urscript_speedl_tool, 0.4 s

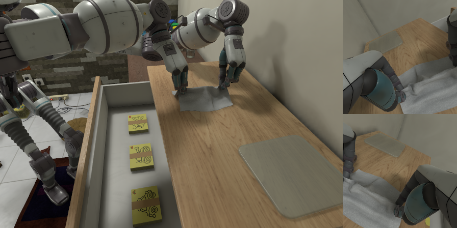R 36 379 624, 17 98 4, 27 -1 -96, 0, tips 22 48 152, 25 67 154, 9 56 79. L 196 380 663, -15 99 -4, -26 0 97, 0, tips 23 -50 151, 25 -69 153, 9 -56 79. Camera 1377, 1 62 79, 100 -1 0

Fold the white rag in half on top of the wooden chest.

speedl(in_tool([0.009, 0.000, -0.051, 0.00, 0.00, 0.00]), a=5) # right
rq_move(255) # right
set_thumb([0.000, 0.000, 0.000]) # right
set_index([0.000, 0.000, 0.000]) # right
set_middle([0.000, 0.000, 0.000]) # right
speedl(in_tool([0.007, 0.000, -0.052, 0.01, -0.01, 0.00]), a=5) # left
rq_move(255) # left
set_thumb([0.000, 0.000, 0.000]) # left
set_index([0.000, 0.000, 0.000]) # left
set_middle([0.000, 0.000, 0.000]) # left
